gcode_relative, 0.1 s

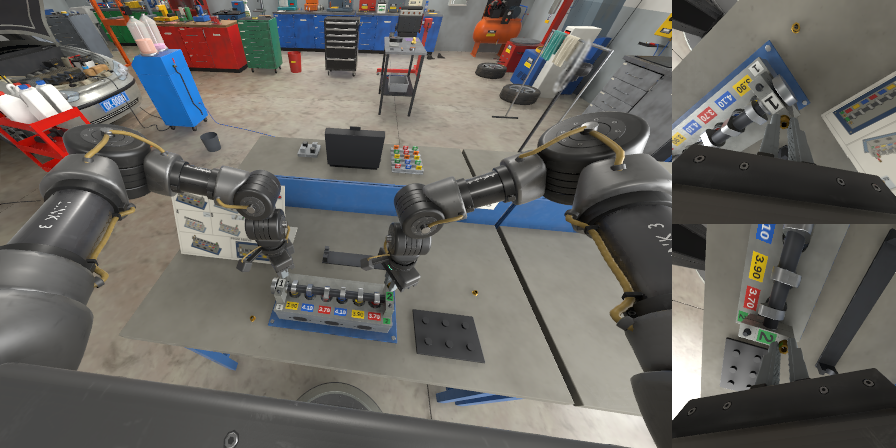R 434 -114 150, 0 0 -100, 86 50 0, 12. L 442 199 150, 0 0 -100, 76 65 0, 12. Base. Camera 128 8 736, 66 7 -75, 11 -99 0

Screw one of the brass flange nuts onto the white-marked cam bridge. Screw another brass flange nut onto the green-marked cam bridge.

T1 G91 G1 X-0.1 Y-0.1 Z-1.5 A0.0 B0.0 C0.0 S7.5
T2 G91 G1 X0.2 Y0.1 Z-1.2 A0.0 B0.0 C0.0 S7.0
